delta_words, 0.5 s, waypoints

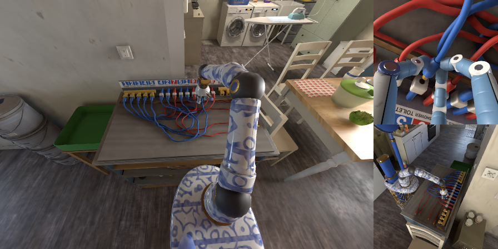R 99 593 663, 1 97 24, -100 1 -3, 12, tips 0 -18 145, 12 8 142, 2 10 139. Base. Head -4 53. Camera 651, 0 80 60, 100 0 0

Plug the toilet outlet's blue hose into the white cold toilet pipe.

R left 2 away 26 cw 4 open 10t500532479i470482475m520478476 B500500500
